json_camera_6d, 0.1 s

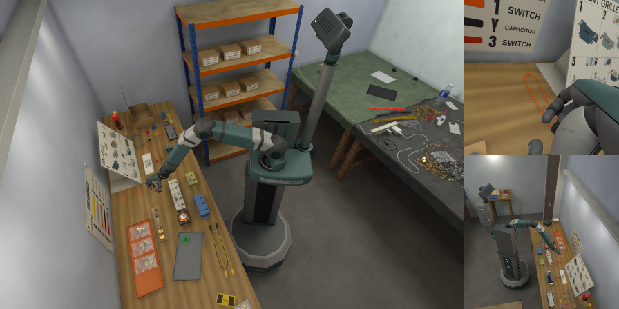R -463 215 1433, -9 86 51, -89 -30 34, 15, tips 18 26 106, 17 68 107, 6 43 74. Base. Camera 1311, 0 -67 -75
{"arm": {"position": [-0.463, 0.215, 1.433], "rotation": [-0.439, 0.425, -0.792, -0.894, -0.296, 0.337], "gripper": 0.015, "thumb": [0.018, 0.026, 0.106], "index": [0.017, 0.068, 0.107], "middle": [0.006, 0.043, 0.074]}, "base": [0.000, 0.000, 0.000]}

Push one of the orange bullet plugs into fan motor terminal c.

{"arm": {"position": [-0.464, 0.189, 1.453], "rotation": [-0.553, 0.319, -0.770, -0.822, -0.357, 0.443], "gripper": 0.015, "thumb": [0.018, 0.026, 0.106], "index": [0.017, 0.068, 0.107], "middle": [0.006, 0.043, 0.074]}, "base": [0.000, 0.000, 0.000]}
